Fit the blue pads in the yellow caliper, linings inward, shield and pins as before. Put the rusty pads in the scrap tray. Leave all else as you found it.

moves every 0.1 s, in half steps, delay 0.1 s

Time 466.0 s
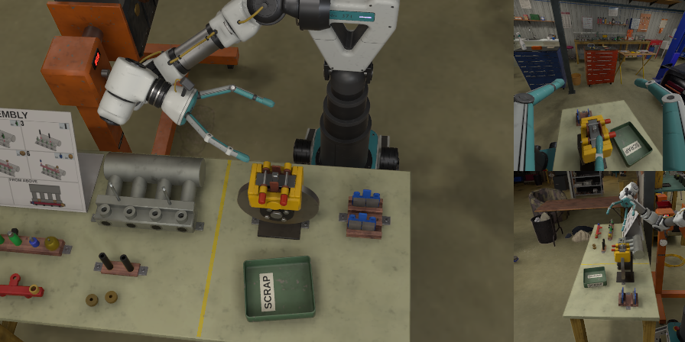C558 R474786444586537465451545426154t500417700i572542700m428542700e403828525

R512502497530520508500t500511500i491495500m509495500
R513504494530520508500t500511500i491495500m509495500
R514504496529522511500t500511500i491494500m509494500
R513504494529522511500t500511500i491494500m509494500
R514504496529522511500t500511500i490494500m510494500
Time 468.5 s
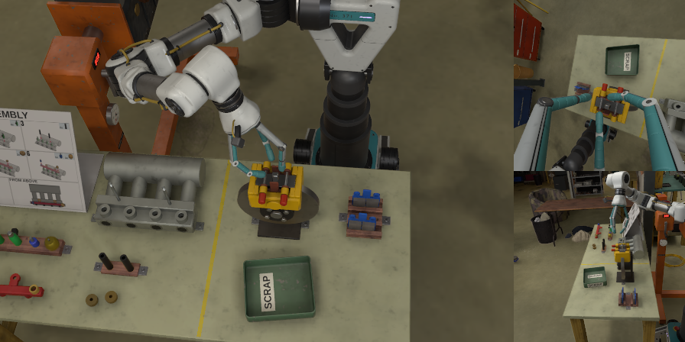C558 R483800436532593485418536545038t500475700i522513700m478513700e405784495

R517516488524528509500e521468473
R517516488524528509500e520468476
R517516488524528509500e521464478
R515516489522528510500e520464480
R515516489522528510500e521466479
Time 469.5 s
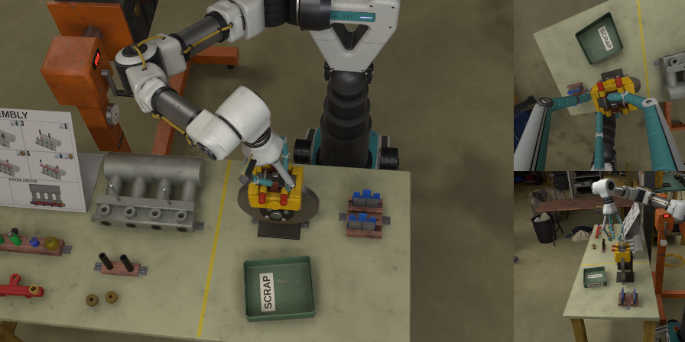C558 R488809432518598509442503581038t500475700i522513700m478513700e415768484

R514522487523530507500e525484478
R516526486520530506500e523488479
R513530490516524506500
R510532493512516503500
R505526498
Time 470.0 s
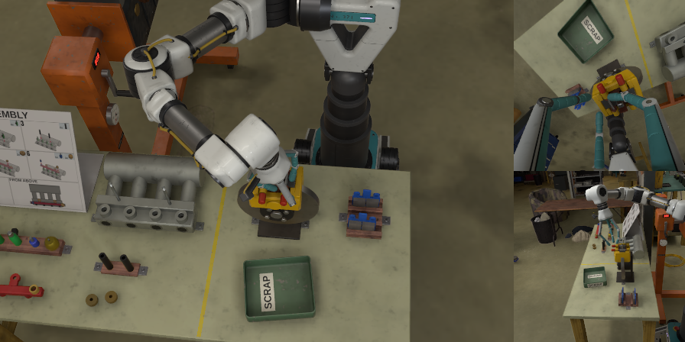C558 R490814429516596521460487591038t500475700i522513700m478513700e421766479

R503516501503504501500
hold
hold
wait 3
R505496502
R506494504
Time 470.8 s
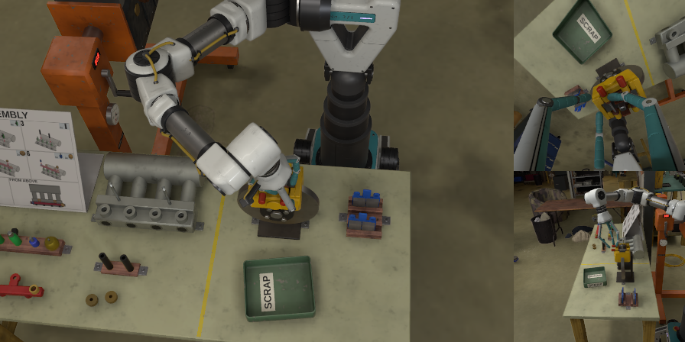C558 R490817429517596522462485591038t500475700i522513700m478513700e421767478

hold
hold
hold
R503500501
R503508501
R501520502
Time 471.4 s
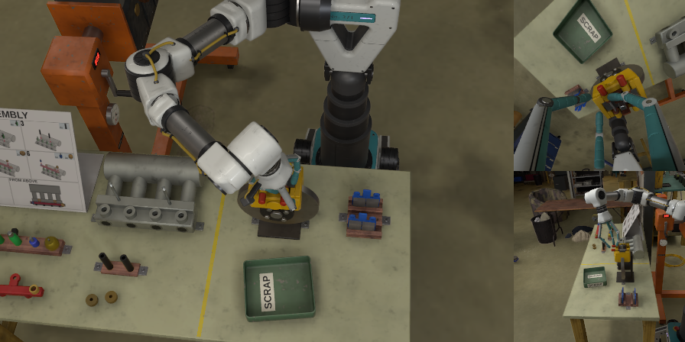C558 R491817429517596522462485591038t500475700i522513700m478513700e421767478

R500534500
R500544500
R503542501
R503532501
R503518503
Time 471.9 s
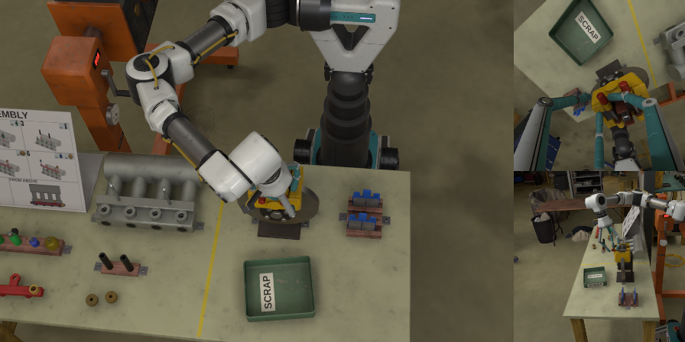C558 R490825429516596522462485591038t500475700i522513700m478513700e421771478

hold
hold
Rt500503500i497498500m503498500
Rt500505500i495497500m505497500
Rt500505500
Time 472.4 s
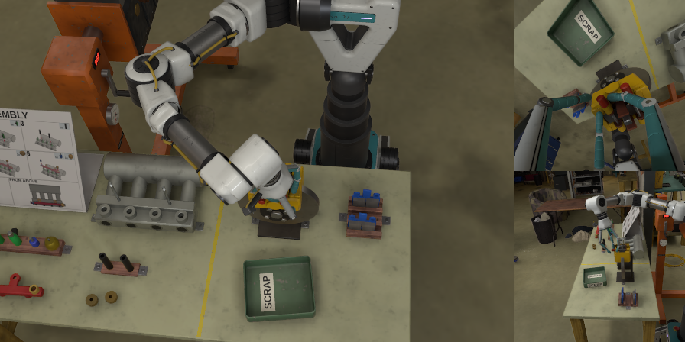C558 R491827429517596522462485591035t500477700i520512700m479512700e420772478

Rt500505500i495497500m505497500
Rt500505500i499500500m506497500
Rt500505500i500500499
Rt500505500m506497499
Rt500505500m507496499
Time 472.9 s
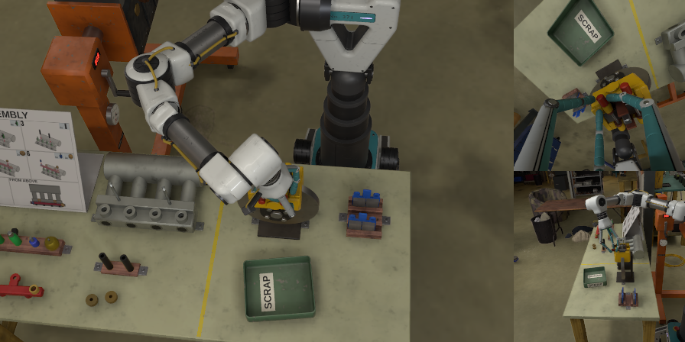C558 R491826429517596522462485591026t500485700i519511700m483510700e420772478

Rt500505500
Rt500505500
Rt500505500m506497500
Rt500500499m505497500
Rt500499499m506496499
Ri499500500m506496499
hold
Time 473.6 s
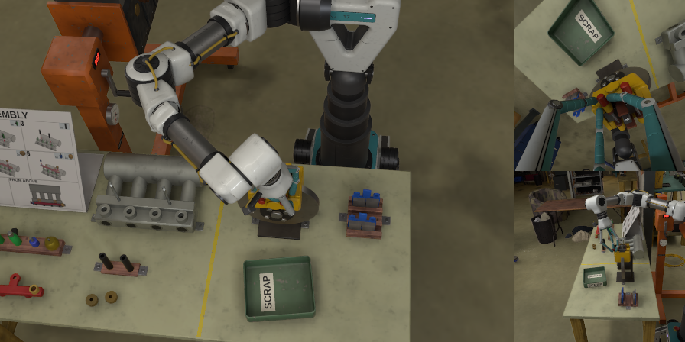C558 R491826430517596523462485591021t500489699i520511700m486508700e420772478

hold
R500504500m506496499
hold
Rm507496499
Ri497499499m504497498
Rt500511496i484491495m518490493
Rt500522490i470483487m531482485
R502502499t500528486i462478481m537479480
R499500494496500502500t500526488m529484483
R498498486492500501500t500524489i464478482m528484484
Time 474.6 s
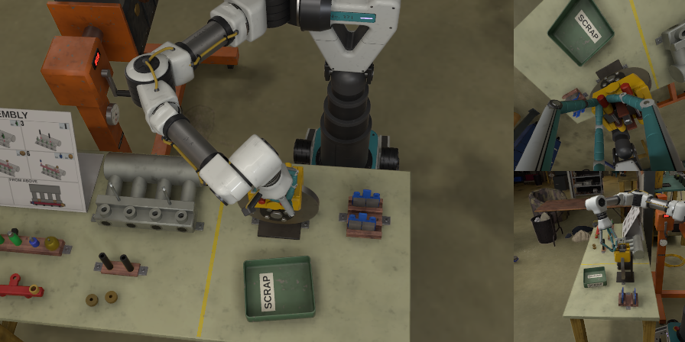C558 R491827429517596522462485591007t500495697i517511699m497502696e420772478

R497498473487500501500
R495498460484502503500
R496498451481502502500
R496498447481502502500
R497498449481500502500
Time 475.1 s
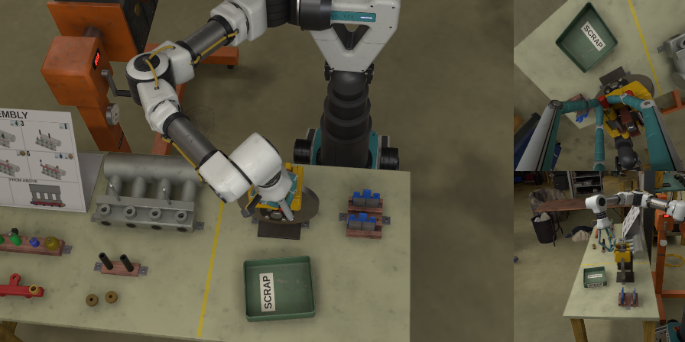C558 R490827424516598515462492592007t500496696i516513699m496503696e420771478

R499498450481500502500
R500500452481500502500
R501502453484500503500
R501504458486500502500
R501504464487502501500
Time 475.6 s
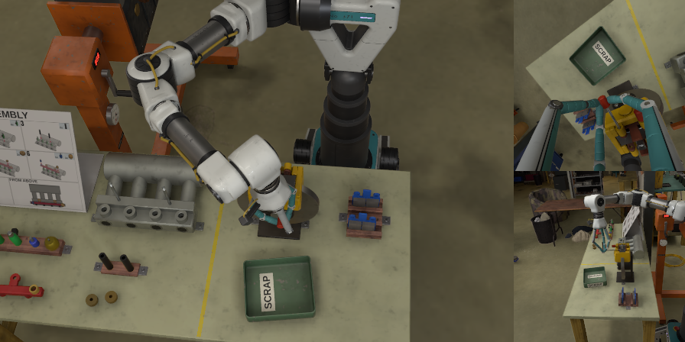C558 R489827414514599503462502592007t500496696i516513699m496503696e422771477

hold
R501500487
hold
hold
hold
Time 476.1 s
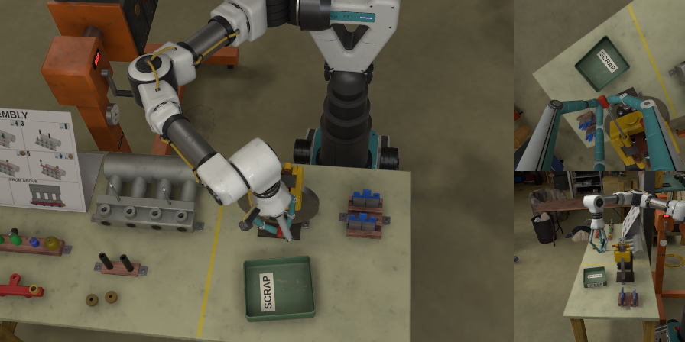C558 R488828409514599499462507592007t500496696i516513699m496502696e422771477

Rt500522490
R501498497t500512494i474481488m517489491e497496503
Rt500494500i492491496m498501499
R499498498t500481503i504499500m484509503
Rt500479503i506500500m481511504
R497498499t500481503i508500501m482512504
Rt500495501i504501501m493505501
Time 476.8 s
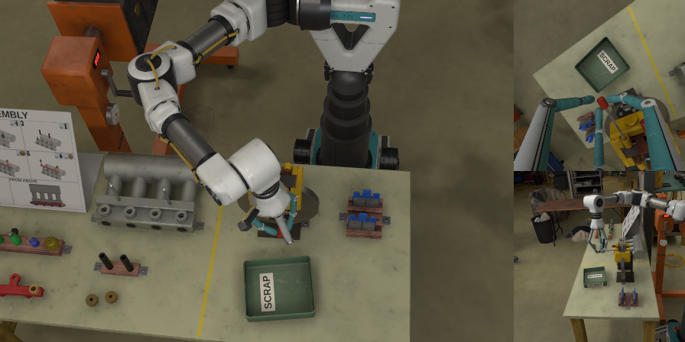C558 R488828409514599498463507593029t500478699i519512699m483509698e422770477

R499494503t500501500m500501500
R501484502i499500500m503499500
R502472504
R501462506501504502500t500501500m501499500
R497460512504512505500
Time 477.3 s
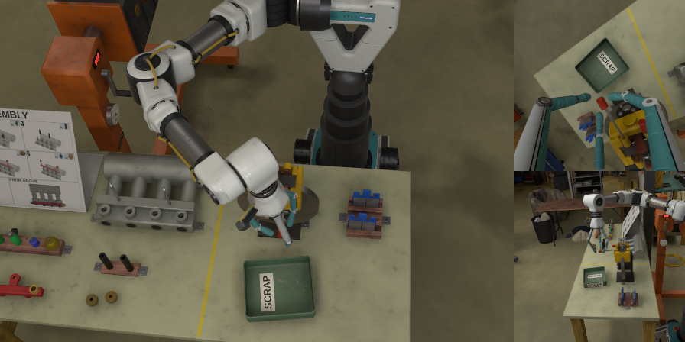C558 R487825409514599498463507593039t500474699i522513700m478513700e422768478

R492470521509526509500
R488482532511540515500
R483492540515552519500
R479496547516562521500
R478498549517566523500
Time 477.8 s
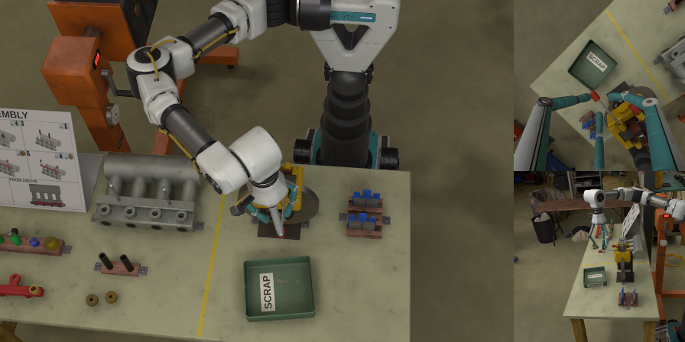C558 R485821413507600502482500598038t500475699i522513700m478513700e422765478

R476498550518568525500
R475498553520568524500e507466506
R476498550520568524500e506462508
R477496546516564521500e503462512
R480498539515556519500e508464507
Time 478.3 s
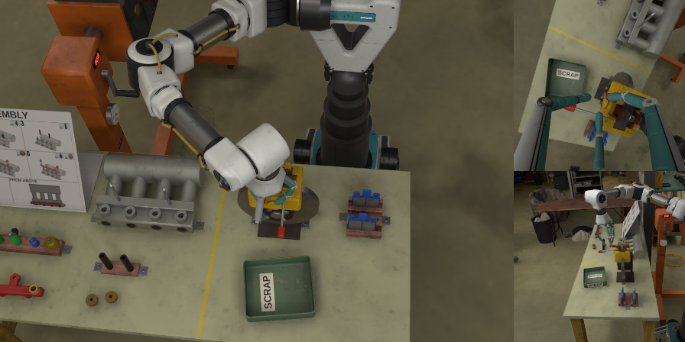C558 R478821425494599515532488594038t500475699i522513700m478513700e423759479

R485498531511542515500e504470509
R490498522509528509500
R495498513505516506500
hold
hold
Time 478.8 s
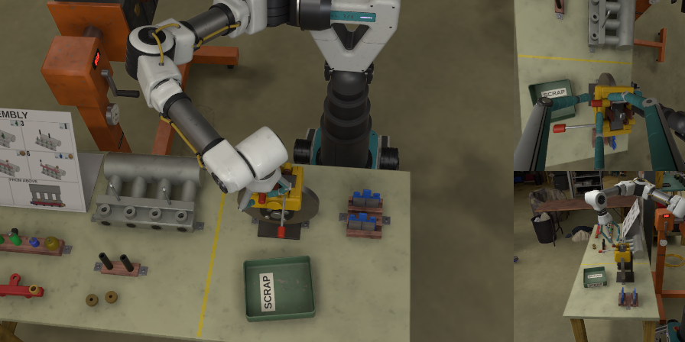C558 R474821431490596525560486579038t500475699i522513700m478513700e424753481

R505498502500500500500
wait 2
R503498501
hold
R503510501
R503522501
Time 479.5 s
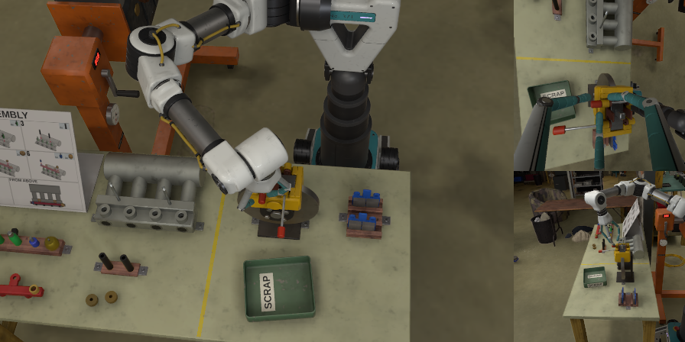C558 R474821431490596526561485578038t500475699i522513700m478513700e424753481

R503532501
R502530499
R501520502
hold
hold
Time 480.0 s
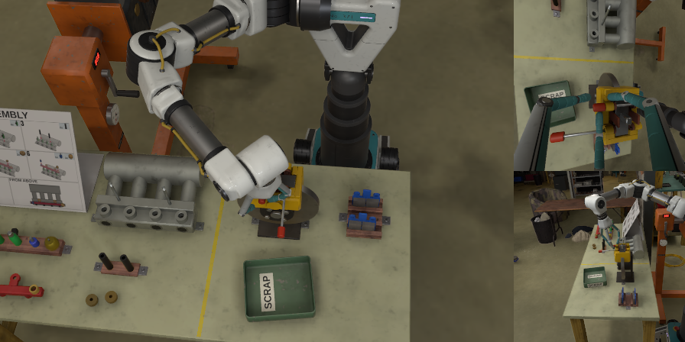C558 R474827431490596526561485578038t500475699i522513700m478513700e424756480

Rt500503500i497499500m503498500
Rt500505500i495498500m505497500
Rt500505500
Rt500505500i495497500m505497500
Rt500505500i495497500m501500500
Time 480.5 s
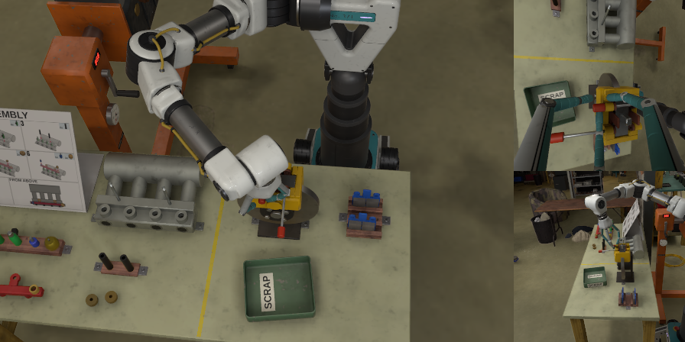C558 R474827431490596526561485578030t500480699i520512700m481511700e424756480

R503500501t500505500
Rt500505500i494497499m500500499
Rt500505500i494497499
Rt500505500
Rt500505500i495497500
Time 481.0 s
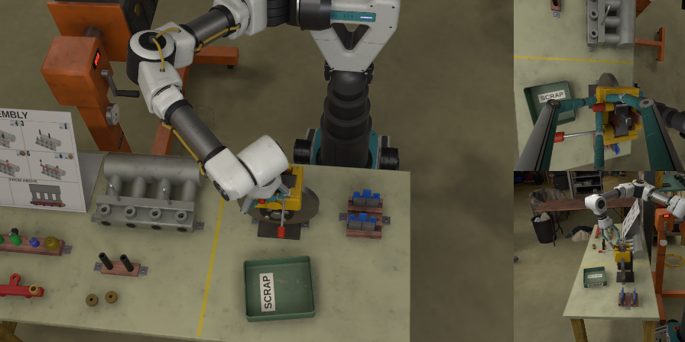C558 R474826431490596526561485578023t500488700i518510700m481511700e424756480

Rt500501500i495497500
hold
Ri494496500
hold
hold
Ri493496499
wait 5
Rt500502499i495497498m502499499
Rt500513495i482490493m516491495
Rt500524490i468482485m529484488
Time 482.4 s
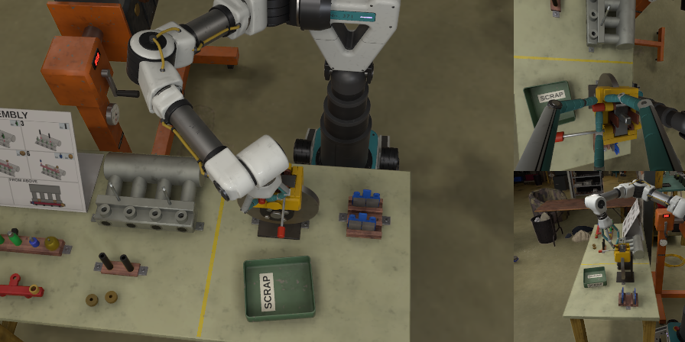C558 R474826431489596526561485578021t500490700i516509700m481511699e424756480

R502502499t500529486i462478480m538479481
R503498492496500500500i472485485
R503498481491500500500m536478482
R500496465486500502500
R498498451479500503500t500524489
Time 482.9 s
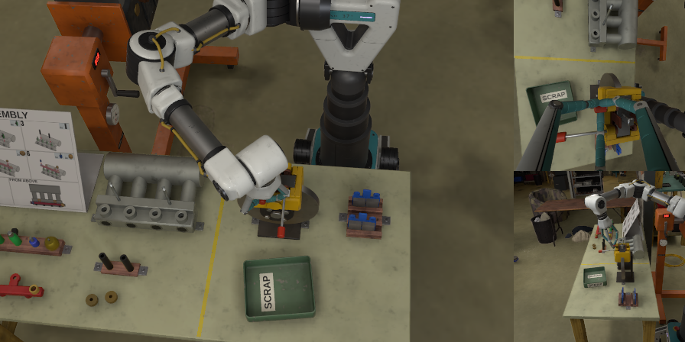C558 R474827429489597523561488579007t500496696i503503696m484513699e424756480

R493498442477500504500
R493498442477500504500
R490500443477500504500
R491502447479500503500
R489504452482500504500
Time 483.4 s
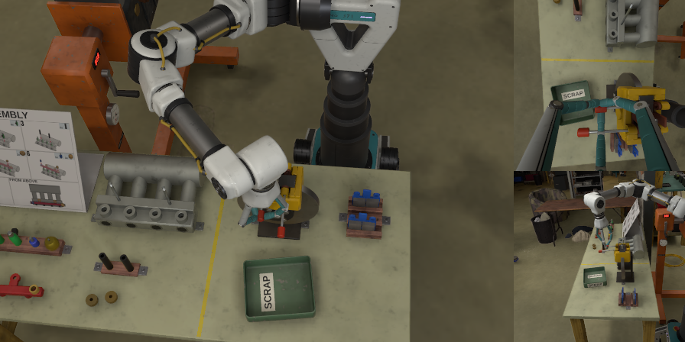C558 R472827418488599510561500579007t500497696i503503695m484514699e425755479

R493504459486500502500
R494504472490500502500
hold
hold
hold
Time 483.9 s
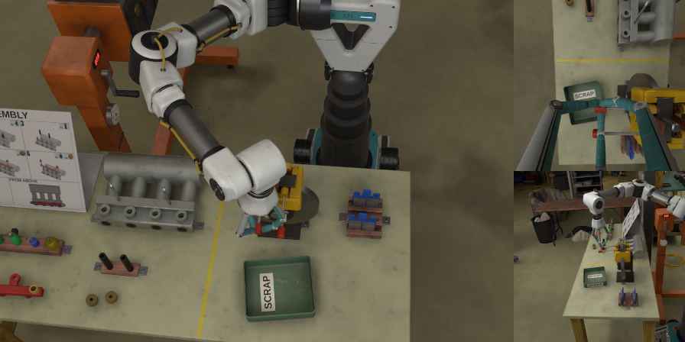C558 R471828412487599503561506579007t500496696i503503695m484513699e425755479

hold
R501498497t500519491i477486488m532477484
R503498497t500503497i493495496m517486492
Rt500485502i512506503m501496499
R503498497t500479503i518510504m494499500
R503498497t500479504i519512505m493500501
R506498499t500490501m493501501
